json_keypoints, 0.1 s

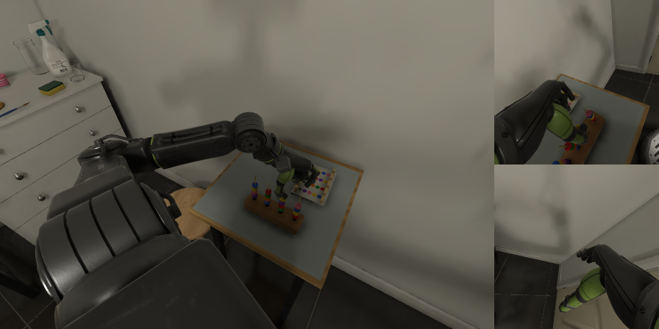R 465 -266 394, 0 0 -100, 100 0 0, 96, tips 15 -12 123, 21 106 124, 4 106 125, -13 107 122, -28 104 102. L 405 278 151, -3 -22 -98, -97 24 -2, 35, tips 16 -11 117, 16 -79 110, 6 -44 74, -10 -40 66, -21 -39 59. Base. Head 51 46. Camera 73 63 635, 43 55 -72, 78 -62 0
{"right": {"points": [465.6, -266.4, 514.3, 407.3, -266.2, 394.4, 523.3, -266.3, 394.1], "thumb": [14.9, -12.0, 123.1], "index": [21.1, 105.6, 124.2], "middle": [4.0, 106.3, 125.3], "ring": [-12.5, 106.7, 121.6], "little": [-28.1, 104.4, 102.2]}, "left": {"points": [409.3, 303.8, 267.7, 378.7, 284.5, 150.0, 432.2, 271.3, 151.2], "thumb": [16.1, -11.1, 116.8], "index": [15.9, -78.8, 110.2], "middle": [5.7, -43.6, 74.3], "ring": [-9.5, -40.4, 65.6], "little": [-21.0, -39.4, 59.2]}, "base": [0.0, 0.0, 0.000], "head": [0.897, 0.797]}

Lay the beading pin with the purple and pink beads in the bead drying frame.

{"right": {"points": [465.3, -266.2, 514.4, 407.0, -266.0, 394.5, 523.0, -266.0, 394.3]}, "left": {"points": [398.8, 340.7, 268.8, 376.6, 303.4, 154.8, 419.0, 295.4, 157.4], "thumb": [16.0, -20.8, 106.7], "index": [16.9, -69.0, 107.8], "middle": [5.7, -43.7, 74.4], "ring": [-9.6, -40.5, 65.6], "little": [-21.6, -39.2, 59.3]}, "base": [-0.1, 0.0, 0.000], "head": [0.896, 0.797]}
